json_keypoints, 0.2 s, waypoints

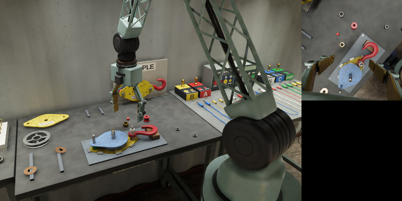R 189 -600 122, 2 1 -100, -49 87 0, 143. Camera 520 376 694, -38 -82 -44, -91 42 1
{"arm": {"points": [187.6, -600.5, 241.8, 229.0, -670.9, 121.9, 149.9, -528.5, 121.7]}}

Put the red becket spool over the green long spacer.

{"arm": {"points": [140.9, -630.1, 235.8, 180.6, -701.3, 115.8, 101.1, -559.1, 115.8]}}
